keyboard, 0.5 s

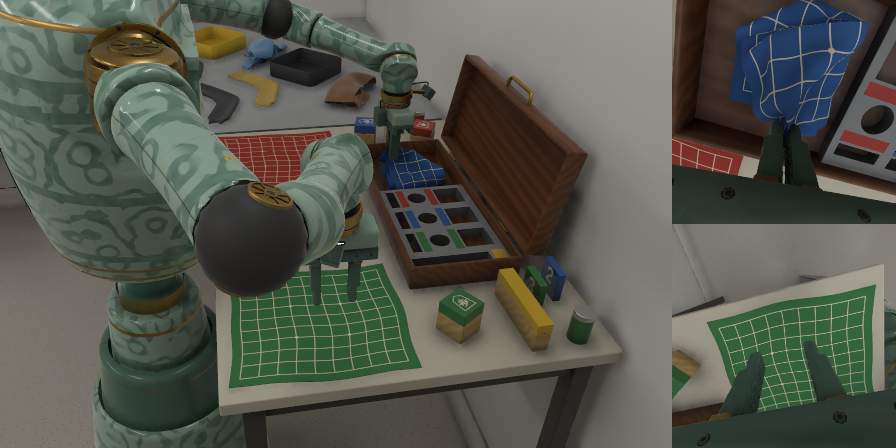R 6 584 683, 0 100 0, -99 0 -17, 41. L 138 653 1255, 0 100 1, 26 0 -96, 4. Base. Camera 1537, 1 56 83, 100 -1 0

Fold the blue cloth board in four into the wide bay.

L> d4 r56 w2 z2
